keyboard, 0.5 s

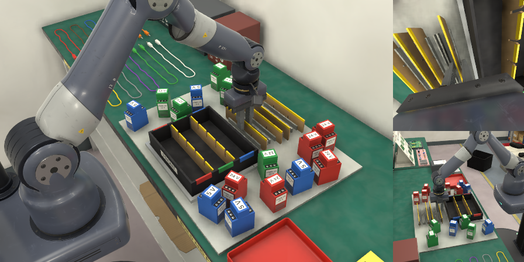R 88 706 844, 0 100 0, -85 0 -52, 17. Base. Camera 756, -5 65 76, 100 7 0

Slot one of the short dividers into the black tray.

> w1 x17
